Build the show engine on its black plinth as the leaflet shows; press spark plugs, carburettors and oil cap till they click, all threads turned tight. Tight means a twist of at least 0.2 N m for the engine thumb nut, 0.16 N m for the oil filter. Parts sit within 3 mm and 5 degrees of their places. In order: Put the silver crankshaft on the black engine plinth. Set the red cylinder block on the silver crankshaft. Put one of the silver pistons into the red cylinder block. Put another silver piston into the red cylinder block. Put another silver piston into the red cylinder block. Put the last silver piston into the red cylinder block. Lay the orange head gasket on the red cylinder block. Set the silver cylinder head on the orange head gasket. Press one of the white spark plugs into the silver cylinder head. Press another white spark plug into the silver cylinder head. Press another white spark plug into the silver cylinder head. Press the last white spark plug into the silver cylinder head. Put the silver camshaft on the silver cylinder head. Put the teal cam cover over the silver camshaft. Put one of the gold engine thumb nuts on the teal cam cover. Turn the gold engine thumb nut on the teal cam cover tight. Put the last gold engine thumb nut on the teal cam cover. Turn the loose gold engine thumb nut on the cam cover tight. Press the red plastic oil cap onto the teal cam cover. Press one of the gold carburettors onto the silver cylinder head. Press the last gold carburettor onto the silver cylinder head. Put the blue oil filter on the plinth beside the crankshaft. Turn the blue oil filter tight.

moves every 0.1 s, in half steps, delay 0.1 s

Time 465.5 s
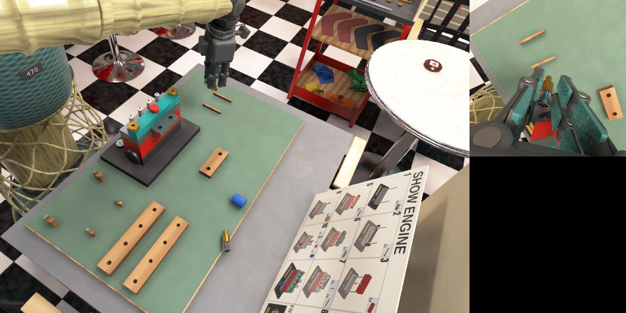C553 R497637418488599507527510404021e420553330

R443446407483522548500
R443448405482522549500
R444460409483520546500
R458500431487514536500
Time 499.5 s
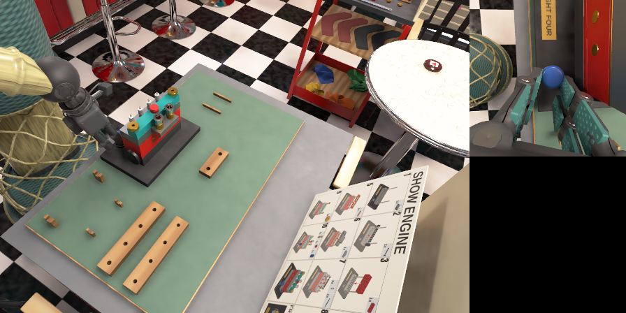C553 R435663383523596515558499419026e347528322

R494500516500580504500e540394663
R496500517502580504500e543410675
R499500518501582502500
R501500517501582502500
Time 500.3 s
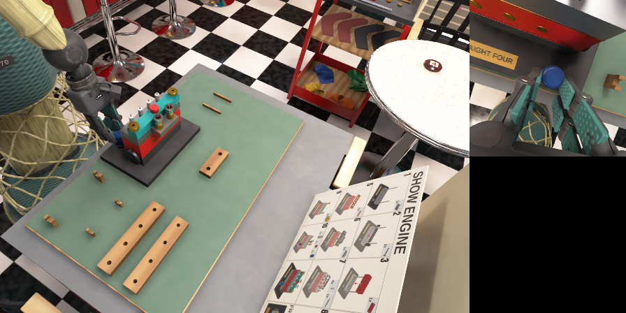C553 R435664390521596484439500421026e364503392

R515500511502596499500e529520486
R516500508501596497500e531530439
R518500506501598497500e534540410
R518500501503598497500e532538426
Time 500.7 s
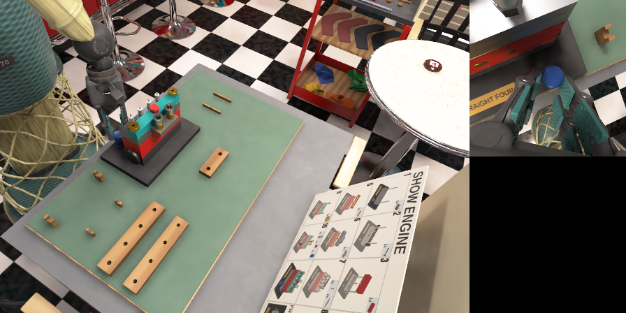C553 R438664392504596473402499482026e372510383

R515500500503576497500e524524468
R506500500500536496500e509508496
hold
hold
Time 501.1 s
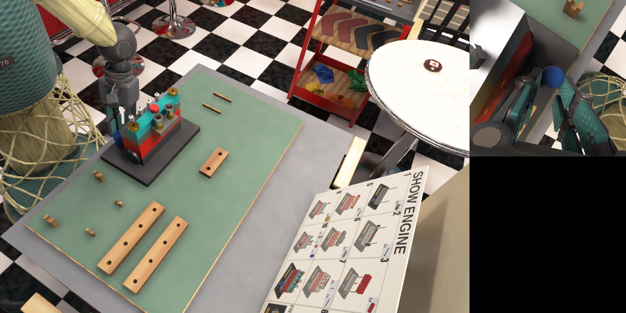C553 R441663392493597475403500526026e375513379

R499500503500500500510
R499500503500500500508
R500500500
hold
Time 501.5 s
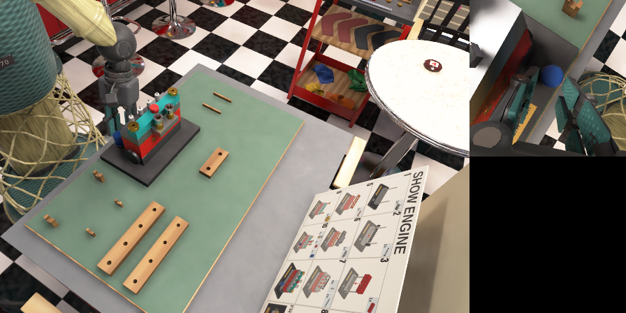C553 R441664392493597475403500526034e375513379

R500500500500492500500
R492500501500458500500
R483500501500422500500
R480500498499404498500
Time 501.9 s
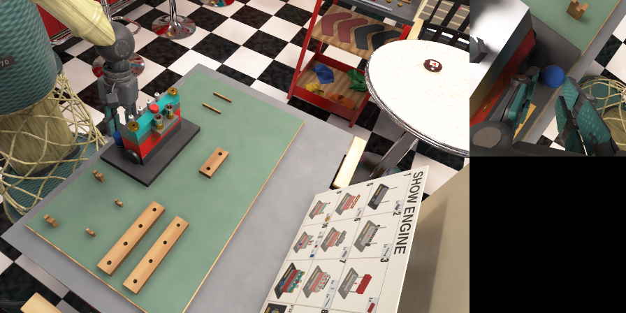C553 R440664392499597474400500505034e372512375

R481500495499400498500
R482500493500400500500
R485500489500400500500e457506414
R487500484500402500500e454516402
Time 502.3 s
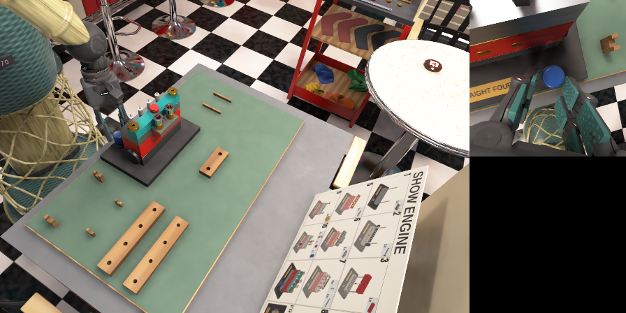C553 R436664391517596480424500435034e364511361

R489500485500404500500e453530388
R493500483500410500500e456542384
R497500484500416500500e457548388
R500500485500420500500e460558389
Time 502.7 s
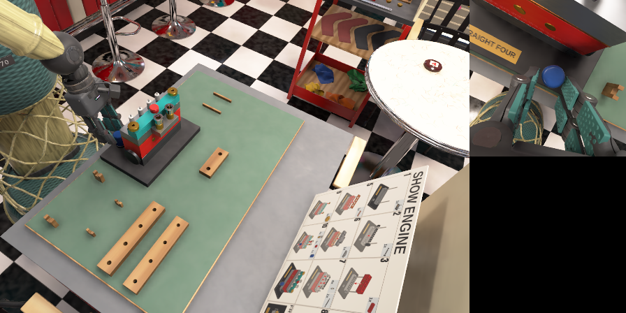C553 R434664387526596495483500401034e354520337

R500500485500424500500
R502500484500426500500
R505502487500426500500
R508502488500426500500
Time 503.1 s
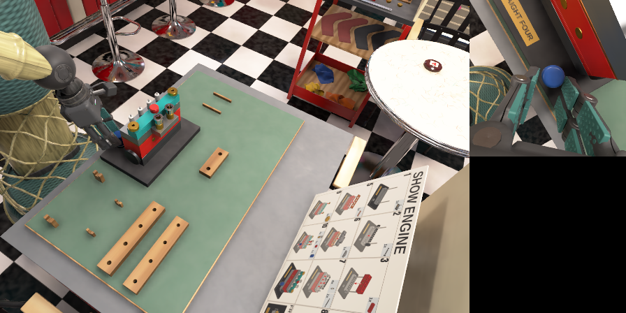C553 R434663384525596510539500408034e346535315

R509500490500434500466
R506500493500460500500
hold
hold
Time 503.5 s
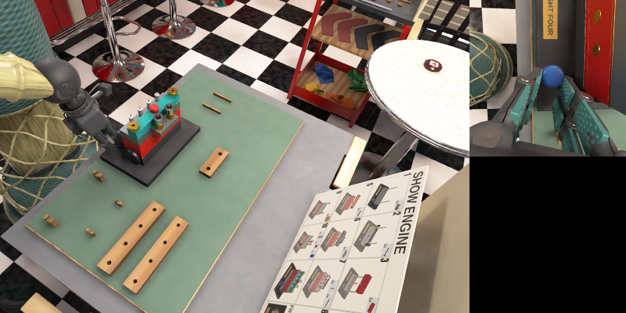C553 R435664382519596519571500430026e344546305

R499500503500508500500
R496500506500534500500
R494500511500560500500
R493500514499572503500
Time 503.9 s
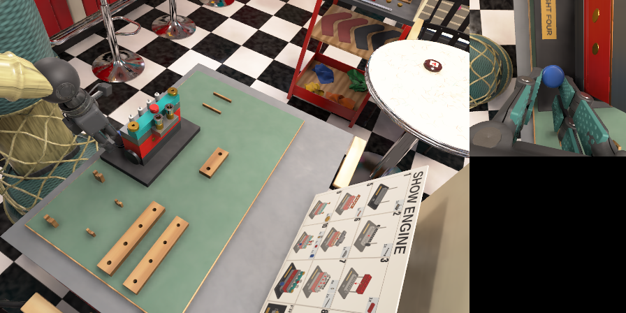C553 R435664383523596515558499419026e345538312

R495500515501574502500
R495500515501574502500e533420605
R498500516501576502500
R501500517501578502500
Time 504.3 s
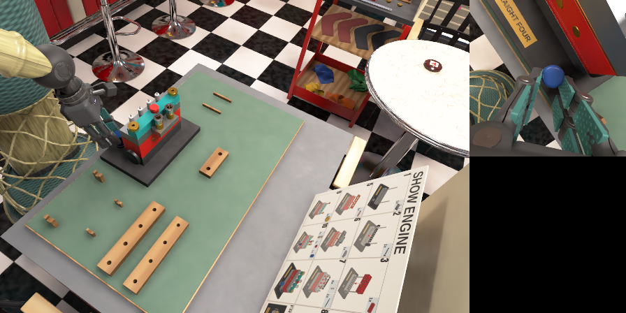C553 R434664386527596501507500400026e353521335

R504500516503582501500
R507500517503590501500
R509500516502596499500
R513500514502600499500e543476608
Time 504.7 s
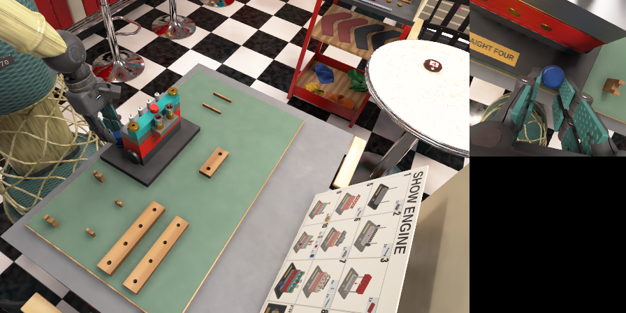C553 R435664389521597486445500416026e362512358

R515500511501600497500e542486595
R516500508499598498500e539496581
R519500505499598498500
R518500501499598498500
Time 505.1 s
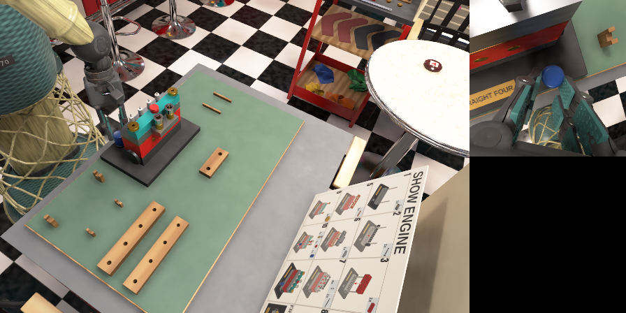C553 R438664392505597475403499476026e371512374

R517500499498586496500e528512525
R510500498498550496500e514508507
R502498499e502500504
hold
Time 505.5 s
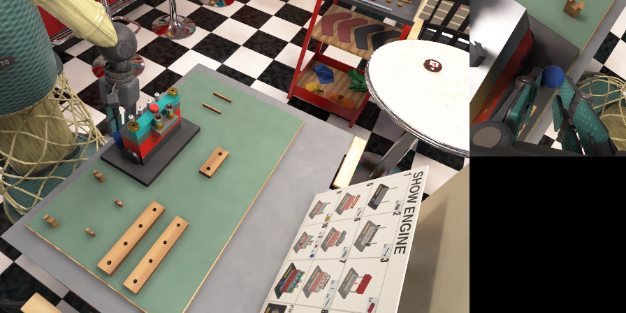C553 R441664392493597475403499526026e375514377

hold
R500500500499500498510
R500500500499500498508
hold
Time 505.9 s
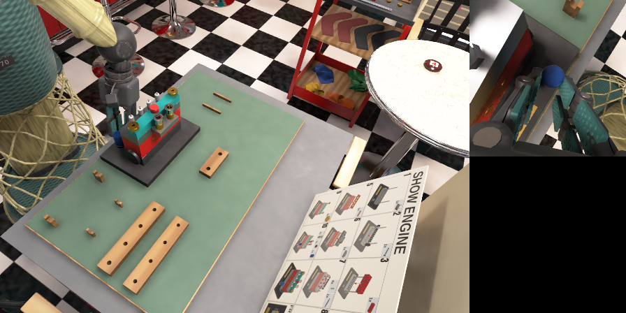C553 R441664392493597475403500526035e375513377

hold
R496500502500486500500
R489500500500450500500
R482500499500416500500
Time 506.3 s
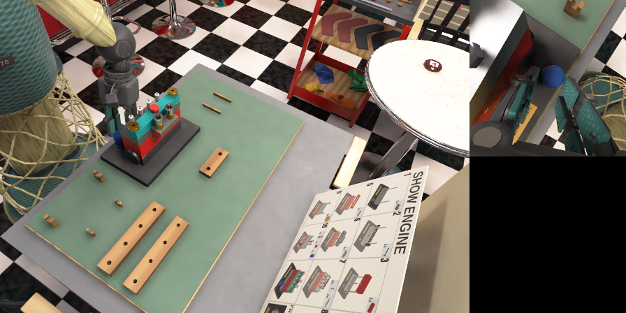C553 R441664392496597475402500517034e373513375

R480500498500402500500
R481500495500400500500
R484500492500402500500
R484500487500402500500e457508418
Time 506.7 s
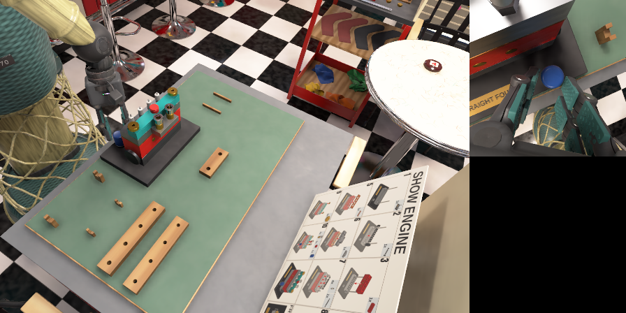C553 R436664391514597478415500448034e365512362

R487500484500402500500
R489500485499404498500
R493500483500410500500
R495500483500418500500
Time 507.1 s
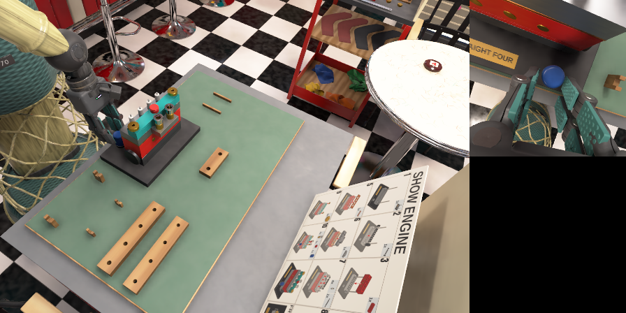C553 R434664388525596492471500404034e356518340

R500500485500422500500
R503500486500426500500
R505500487500426500500
R505502487500426500500
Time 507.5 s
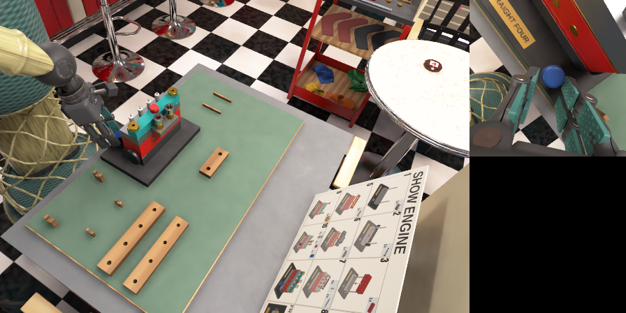C553 R434664385525596507528500404034e347533318

R507502486500426500500
R507500491500436500466
R505500496500466500500
hold
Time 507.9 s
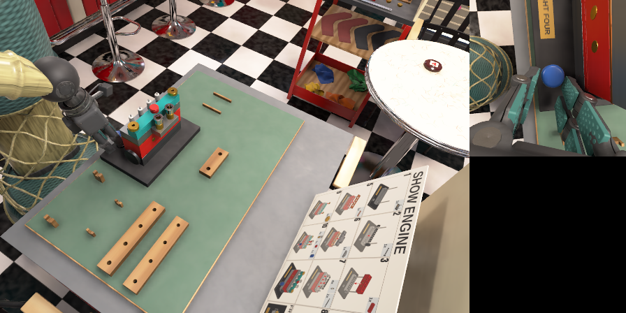C553 R435664382519596518570500429026e344547305

hold
R500500504500512500500
R497500508500540500500
R495500513500564500500e518422568
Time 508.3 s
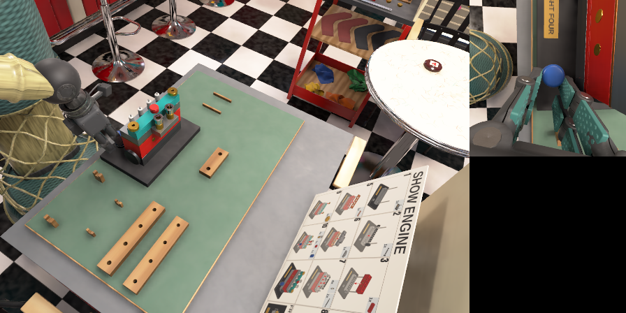C553 R435664382520596517566499424026e344543308

R495500515501572502500e526412587
R495500515501574502500e531418593
R498500516501574502500e534428596
R500500515503576501500e538436601
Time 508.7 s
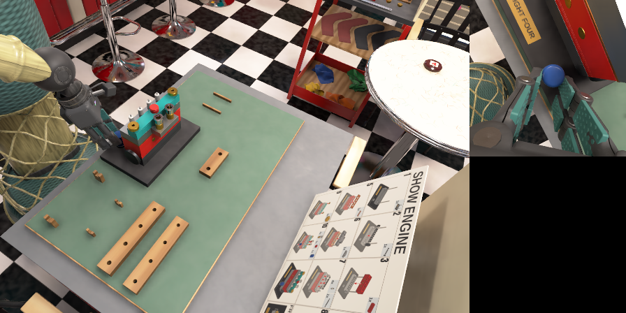C553 R433664385527596504517499402026e351524329

R503500516503578501500e539444603
R506498515503582501500e542454604
R509500516502592499500e542464606
R513498516502598499500e543472603
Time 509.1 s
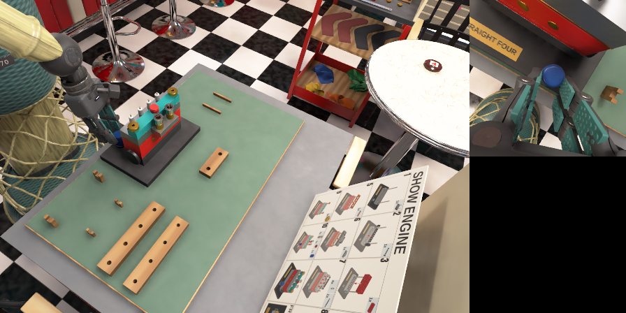C553 R434664389523597489458500409026e360514352

R514500513499600498500e543482597
R517500510499600498500e541490587
R518498506501598497500e537496578
R519498503501598497500e535502563
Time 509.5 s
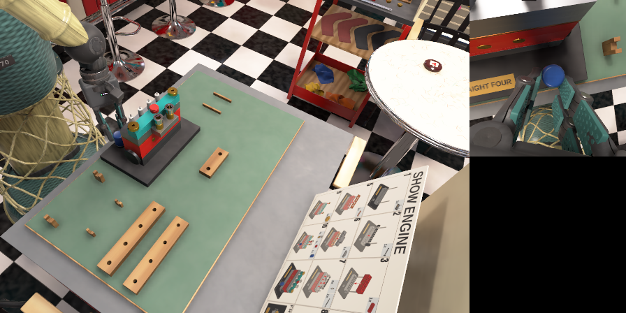C553 R437664392509597476408499462026e369512370

R519498499498600496500
R516498497498580496500
R507498497498542496500
hold
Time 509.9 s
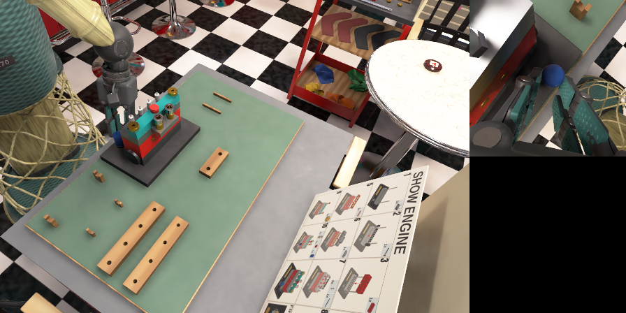C553 R441664392493597475403499524026e375513377

hold
R499498498500500500510
R499498498500500500508
hold
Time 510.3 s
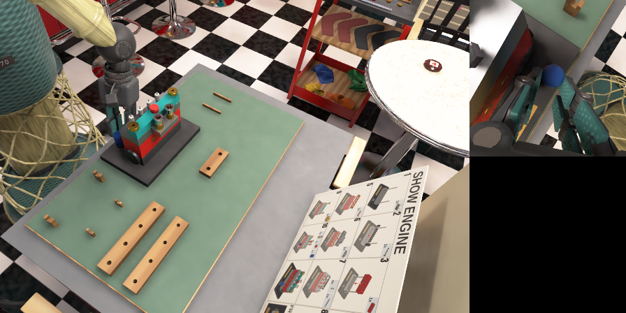C553 R441664392494597475403500526036e375513377

hold
R499500503498494501500
R492502501498462501500
R485502500500424500500
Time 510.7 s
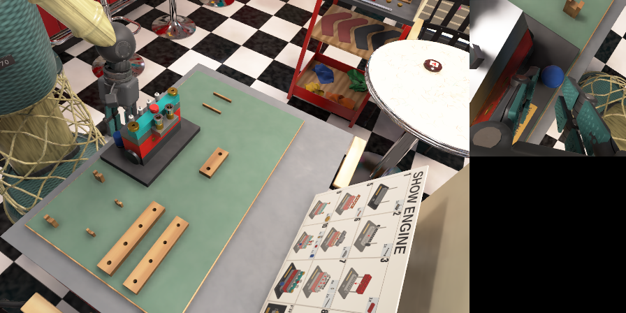C553 R441664392495597474402500521034e374513377

R480500498500404500500
R478500494500400500500
R482500493500400500500
R485500491500402500500e458506420
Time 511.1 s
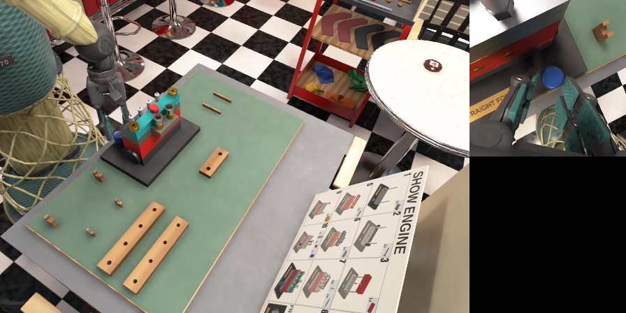C553 R437664391512596477412500452034e366512364

R486500487500402500500e455514408
R489500483500402500500e452528390
R493500483500408500500e454538385
R495500483500416500500e457548388
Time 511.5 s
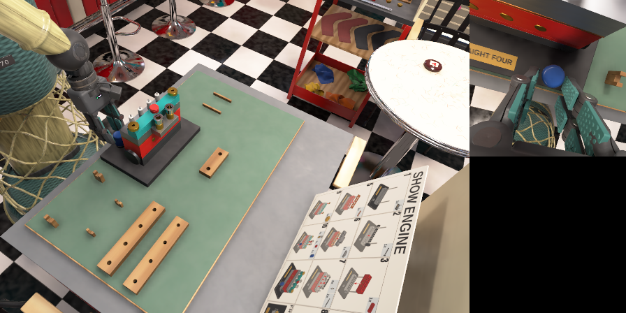C553 R434664388525596491467500406034e356517342

R498500486500422500500e459556393
R501500487500424500500e461566397
R503500486500426500500e464574400
R505502485500426500500e469580405
